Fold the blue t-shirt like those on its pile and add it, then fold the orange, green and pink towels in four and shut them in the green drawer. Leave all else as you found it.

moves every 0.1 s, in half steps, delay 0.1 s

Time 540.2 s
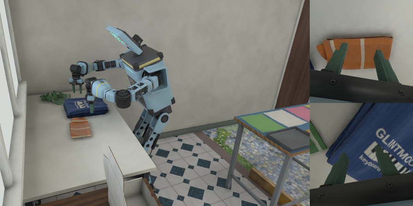C524 R342704758501600500598499481051e379659826 L398696662500600500507500400050e459650615

R467500509500534500500 L523496489501510498500
R467502509500534500500 L523496489501510498500
R465502508500532500500 L523496489500510500500
R465502508500532500500 L525498490500508500500
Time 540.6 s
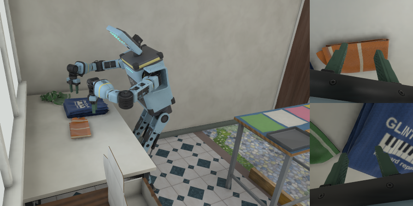C524 R335704760500600500590500457051e378659824 L403695659500600500500500400050e463649612

R465500508500532500500 L525498490500508500500
R467502509500532500500e494492488 L523498489500510500500
R468502507502534501500 L522496491500512500500
R467502509502534501500 L523496489500510500500
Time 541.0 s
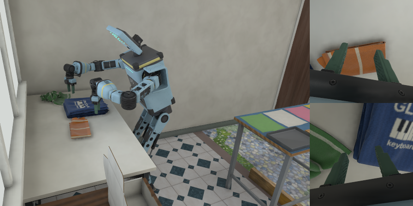C524 R328704762500600500577499437051e377659821 L408695657500600500493500400050e468649609

R467502509500532500500 L525498490501510498500
R465500508499532502500 L523496489501510498500
R466502506499534502500 L523496489500510500500
R467502509500534500500 L523498489500510500500
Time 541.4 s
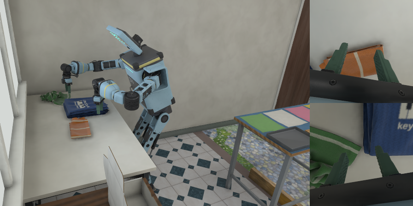C524 R320705763500600500559500419051e376658818 L413694654500600501485501401050e473648607

R467502509500532500500 L523498489500510500500
R465502508500532500500 L523496489500510500500
R468502507500532500500 L522496491500508500500
R473500505500526500500 L520496492500506500500
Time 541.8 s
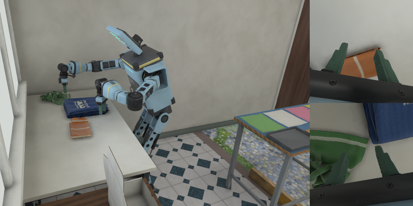C524 R313705765500600500538500407051e374657813 L418693652500600501478501403050e478648604

R480500504500518500500 L514498493500506500500
R490500502502510501500
hold
L500500500
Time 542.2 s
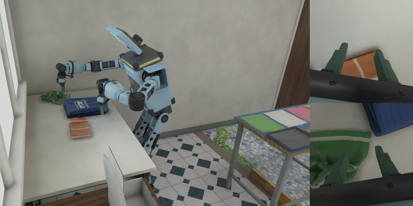C524 R310705766500600500526500403051e373656809 L420693651500600501475501403050e481648603

hold
R499502502
R498508499500502500500
R497516496500508500497
R494524495502512501500
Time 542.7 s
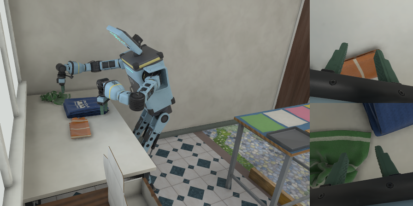C524 R309706766500600501525501403051e373656809 L420693651500600501475501403050e481647603

R492530494504516502500
R491534491504518502500
R493536492503518499500
R492536494503518499500
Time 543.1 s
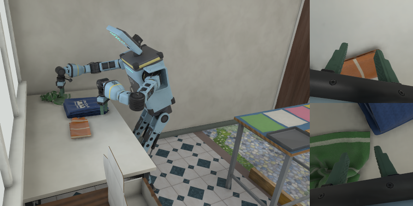C524 R308713764500600503513503401048e373658805 L420693651500600501475501403050e481647603

R494536495504518502496
R495536496505520503500
R497536496504520500500
R496534498503516499500
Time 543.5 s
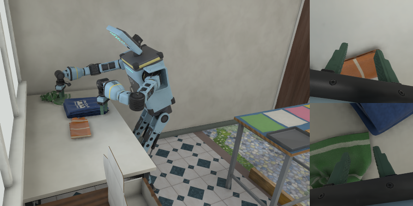C524 R306721763500600506499506400044e374661799 L420693651500600501475500403050e481647603

R498536499502510501500
R500536500
R499536502500502500500
R500536500
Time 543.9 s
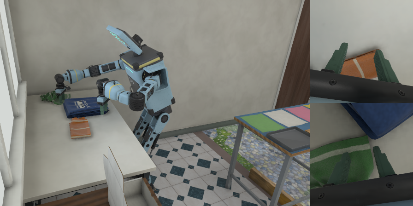C524 R306728763500600507492507401044e374663794 L420693651500600501475501403050e481647603

R501536498
R500530500
R500520500
R500510500
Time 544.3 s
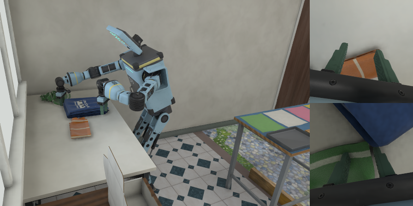C524 R306735763501600507492507401044e375665790 L420693651500600501475501403050e481647603

hold
hold
hold
R499508502500500500497
R501508503502500501492
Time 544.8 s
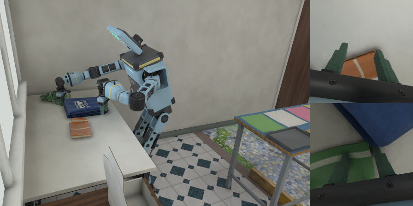C524 R306735763500600507492507401044e375664789 L420693651500600501475501403050e481648603

R500508504
R501508507503500499492
R500508509
R501508507503500499496
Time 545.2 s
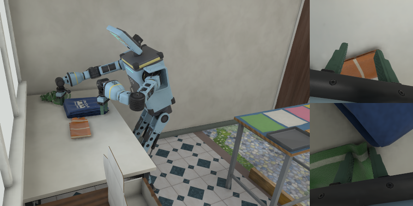C524 R306735764500600508492508401028e375665789 L420693651500600501475501403050e481648603

R502508510503500499500
R502508510504500500494
R501508512505500498500
R502508510505500498495
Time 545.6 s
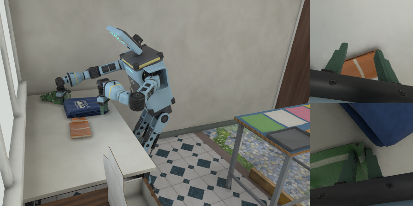C524 R306735765500599510492510401017e375665790 L420693651500600501475501403050e481648603

R502508510507500499500
R502508510509500500496
R502508510510500498500
R503508508510500498497
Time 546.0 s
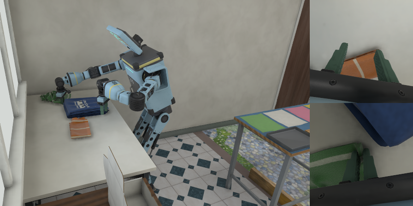C524 R306735766500599515492515402008e375664788 L420693651500600501475501403050e481647603

hold
hold
hold
hold
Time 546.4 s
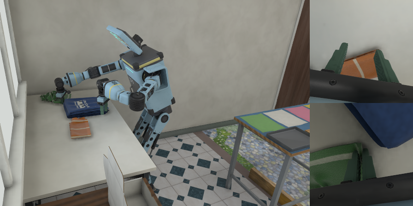C524 R306735766501598519492519402006e375663785 L420693651500600501475501403050e481647603

R502508505501500498490
hold
hold
hold
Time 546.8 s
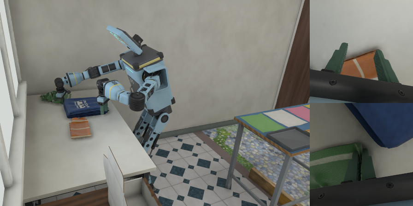C524 R306735766501598519493519402005e375663784 L420693651500600501475501403050e481647603

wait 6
R499494511498498504500
R499476517494494508500e497510591
R498448523490492511500e497496609
R500424524489492510500
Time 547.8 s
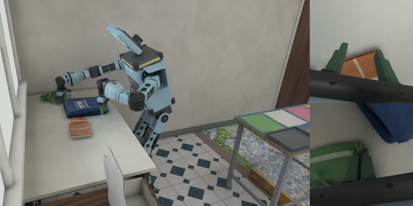C524 R306731769497599517495516402005e375664793 L420693651500600501475501403050e481648603

R500414522489492508500
R498414519491492509500
R496422518496486509500
R496432518498480510500
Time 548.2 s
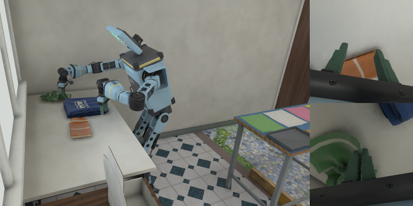C524 R306714773489599510500510400005e375660812 L420693651500600501475501403050e481647603

R496436518502474510500
R494436517506470512500
R494430517507470512500
R493426519507470512500
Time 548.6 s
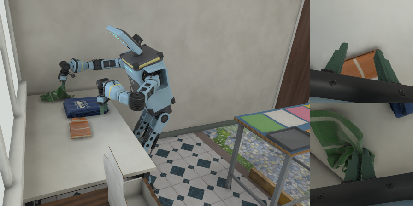C524 R305699777479597508519512403004e376655820 L420693651500600501475501403050e481647603

R493420519507470512500e503464530
R493416519507468512500e504462529
R493414519507468512500e503464526
R494414517507470512500
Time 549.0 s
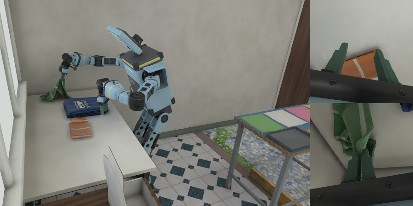C524 R303682781468594507539520410004e377648827 L420693651500600501475501403050e481647603

R495414515508470511500
R495408515507470512500
R497410512507470512500
R497412512507470512500
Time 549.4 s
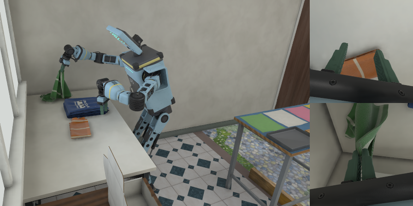C524 R302663784458591504555529422004e378642831 L420693651500600501475501403050e481647603

R497414507509470513500
R497418505509470513500
R499424502513474515500e506468507
R501432503516476517500
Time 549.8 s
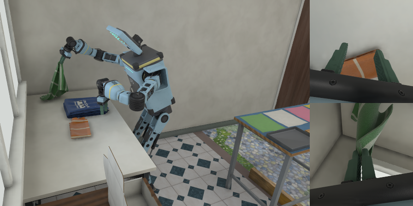C524 R301644786449586499567539438004e378635833 L420693651500600501475501403050e481648603

R501434503517476519500
R499438502517476519500
R500434500517478519500
R501432498518478518500
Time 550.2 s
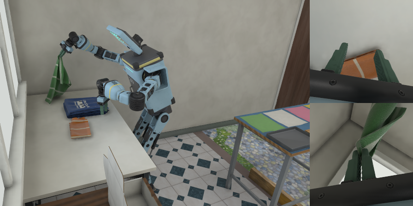C524 R301630786438578500570556456004e379630834 L420693651500600501475501403050e481647603

R504434497518476518500
R504434497517476519500
R504434497517478519500
R504432495516478518500
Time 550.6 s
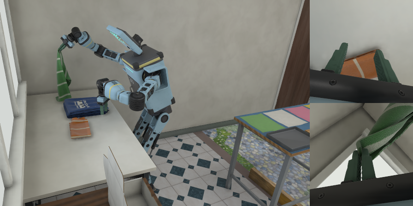C524 R302616786428569498568570476004e380626834 L420693651500600501475501403050e481647603

R505432494517476519500
R507432494517476519500
R508432493517476519500e505476503
R507432490517478519500e507474503
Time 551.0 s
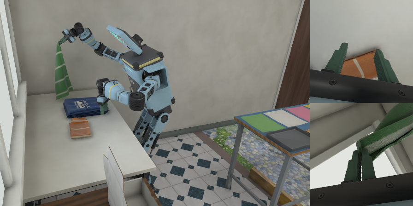C524 R303601785420560493560580496004e381622834 L420693651500600501475501403050e481647603

R507432490517478519500 Le498494499
R510432489516476518500
R510432489516476518500
R510434489516478517500
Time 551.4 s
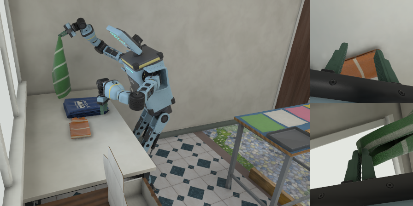C524 R305586782414550486547587516004e382616834 L420693651500600501475500403050e481647603

R510444489515482516500
R507460490512486512500
R503478495506492507500
hold
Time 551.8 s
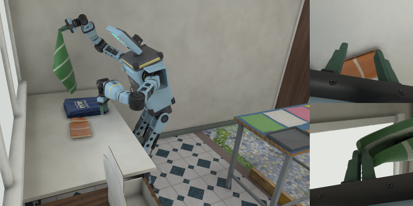C524 R307576780412543479536588530004e382613833 L420693651500600501475501403050e481647603

R500500500
hold
hold
hold
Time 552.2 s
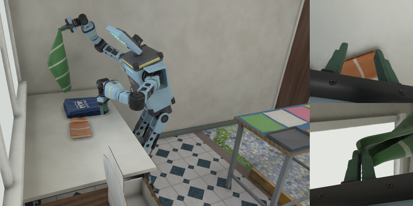C524 R307575780412543479536589530004e382612833 L420693651500600501475501403050e481647603

hold
hold
hold
hold
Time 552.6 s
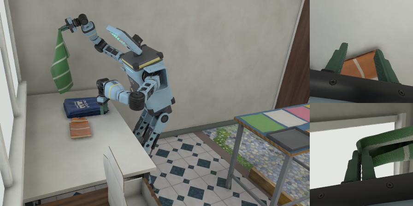C524 R307575780412543479536589530004e382612833 L420693651500600501475501403050e481647603

hold
hold
hold
hold
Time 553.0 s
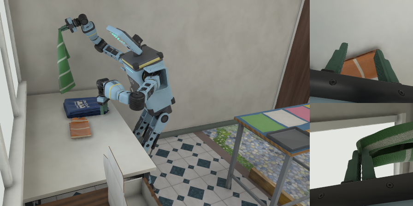C524 R307576780412543479536589530004e382612833 L420693651500600501475501403050e481647603

hold
hold
hold
hold
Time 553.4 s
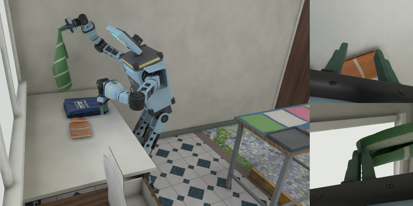C524 R307576780412543479536589530004e382612833 L420693651500600501475501403050e481647603

hold
hold
hold
hold
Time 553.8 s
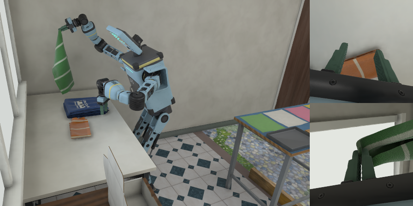C524 R307576780412543479536589530004e382612833 L420693651500600501475501403050e481647603

hold
hold
hold
hold
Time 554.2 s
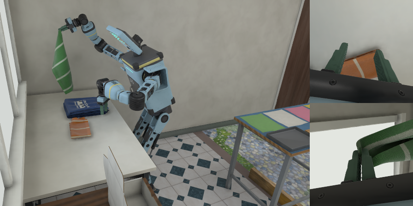C524 R307576780412543479536589530004e382612833 L420693651500600501475501403050e481647603

hold
hold
hold
hold
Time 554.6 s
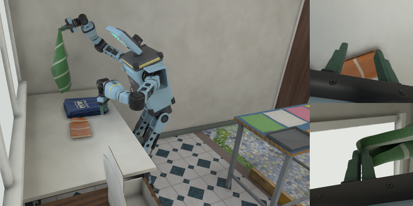C524 R307576780412543479536589530004e382612833 L420693651500600501475501403050e481647603

hold
hold
hold
hold
